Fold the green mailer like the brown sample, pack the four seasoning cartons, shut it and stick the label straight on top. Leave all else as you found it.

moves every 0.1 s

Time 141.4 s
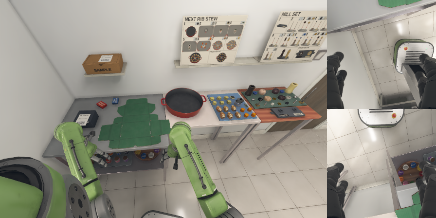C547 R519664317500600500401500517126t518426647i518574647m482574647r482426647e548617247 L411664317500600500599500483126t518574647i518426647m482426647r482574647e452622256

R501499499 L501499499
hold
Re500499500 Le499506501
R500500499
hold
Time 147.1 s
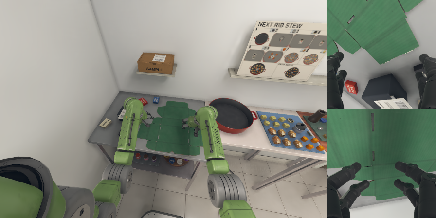C547 R545669377484591539402481505055t518459647i518529647m482529647r482471647e554620274 L470666380503595532424523440126t518574647i518426647m482426647r482574647e459630285

R515503529507499502500t500511500i500494500m500494500r500506500 L552506529508531507500
R514503529507499502500t500512500i500495500m500495500r500505500 L551506528508530507500
R514503528506499502500t500513500i500496500m500496500r500504500 L551507528507530508500
R513503528506500502500t500506500i500498500m500498500r500502500 L550507529507530508500
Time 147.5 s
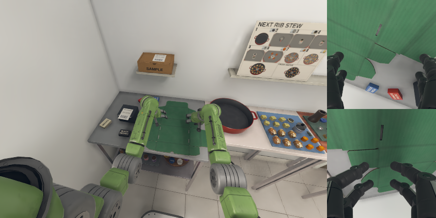C547 R551671389481586547402478501033t518473647i518523647m482523647r482477647e557618282 L491669392508592538403517480126t518574647i518426647m482426647r482574647e466628293

R512505528506500502500t500507498i500488497m500488497r500512497 L548508530507529507500
R510508527505499502500t500503500i500499500m500499500r500501500 L543510531506526506500
R507510525t500505499i500495499m500495499r500505499 L534511531505519504500
R504510521t500510498i500490497m500490497r500510497 L524512528504513503500
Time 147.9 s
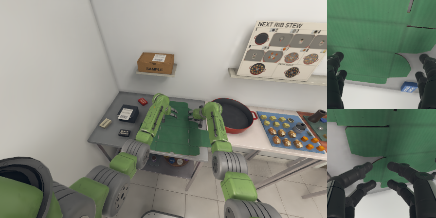C547 R555675401479584551403476499023t518478646i518517646m482517646r482483646e559614291 L507674405514590541401509514126t518574647i518426647m482426647r482574647e474620304

R501507514501501500500t500501500i500503501m500503501r500497501 L512510521502507501500
R500504508 L504507514
L499503506
hold
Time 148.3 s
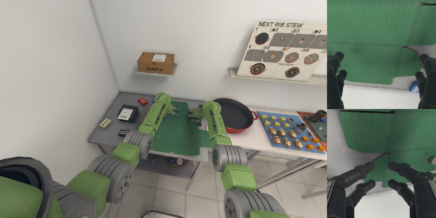C547 R555677404479583551403476500025t518479646i518520647m482520647r482480647e560611295 L510677411515590541402508518126t518574647i518426647m482426647r482574647e476613311

R499499497
hold
hold
hold
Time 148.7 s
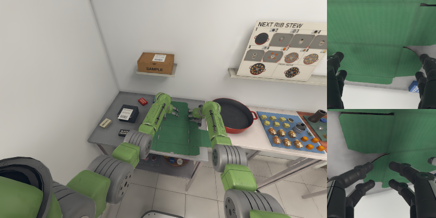C547 R555677404479583552403476500026t518479646i518521647m482521647r482479647e560611296 L510677411515590542402508518126t518574647i518426647m482426647r482574647e476613311

L499499498
R499498498
hold
L499498498
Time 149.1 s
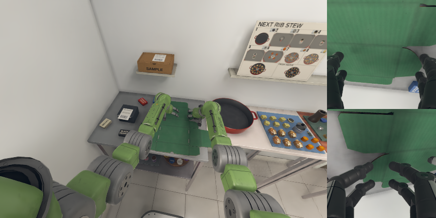C547 R555676404479583552403476500026t518479646i518521647m482521647r482479647e560611296 L510677411515590542402508518126t518574647i518426647m482426647r482574647e476614311

hold
hold
R499502499 L499501500
R498505500 L498505501
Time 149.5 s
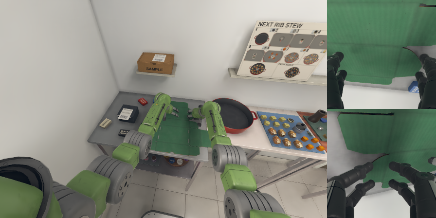C547 R555677404479583551403476500026t518479646i518521647m482521647r482479647e560611296 L509677411515590542402508518126t518574647i518426647m482426647r482574647e476614311

R498507500 L497508500
R498508500 L498509499
R498507499 L499506499
R498505498 L500504498
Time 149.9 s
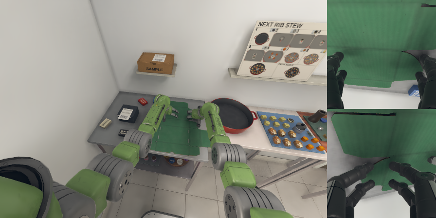C547 R554680405479583552403476500025t518480646i518521647m482521647r482479647e560610297 L509680412515590542402508518126t518574646i518426647m482426647r482574647e476613312

R495505495 L503503495
R491505493 L506503491500501500500
R489504486 L507503485
R489504479499501500500 L505502480500501500500
